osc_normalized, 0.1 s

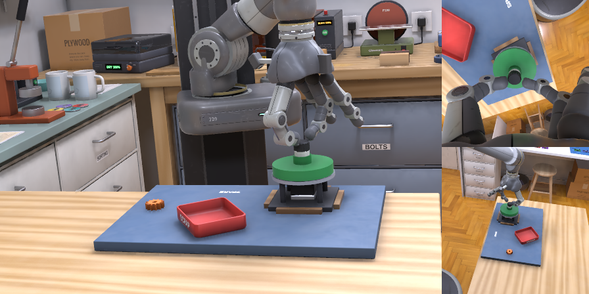R 613 95 130, 0 0 -100, -66 75 0, 25, tips 0 -26 158, 30 125 157, 0 23 160, -30 125 157. Camera 1838 -117 445, -97 6 -25, 8 99 -8

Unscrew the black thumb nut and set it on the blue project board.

[0.001, -0.001, -0.004, 0.001, -0.001, 0.008, 0.71, 0.000, 0.015, 0.004, 0.000, 0.000, 0.000, 0.000, -0.014, -0.001, 0.000, 0.000, 0.000]
